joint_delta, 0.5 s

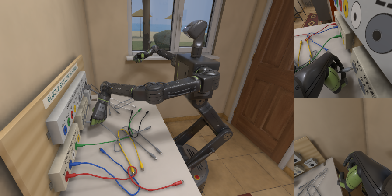R joints 114 124 -91 127 -83 51 -119, 349 -439 259, 52 63 -58, 77 -63 0, 9, tips 18 29 106, 18 64 108, 6 43 75, -10 40 66, -21 39 59. L joints 83 12 -91 52 50 -87 150, 689 161 57, 49 -14 -86, 5 -98 19, 1, tips 18 -35 106, 18 -57 108, 7 -45 62, -10 -43 55, -22 -42 51. Torso joints 372. Base. Camera 526 892 574, -19 -87 -45, -98 20 3

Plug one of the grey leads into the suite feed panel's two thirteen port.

R500499500500499500501501t500499500i500500500m500500500r500500499l500500500 L500470505438502511479499t501493497i501507497m500500500r500500500l501501501 B500500500
